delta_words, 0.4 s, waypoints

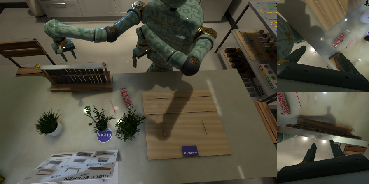R -420 687 619, 0 100 -2, -89 -1 -45, 45. L 39 700 611, -1 100 -3, -74 -3 -67, 110. Base. Camera 1013, 2 88 48, 100 -2 0

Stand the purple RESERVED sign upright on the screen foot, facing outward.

R right 0 L right 64 down 43 near 89 tipnear 4 ccw 30 tipleft 2
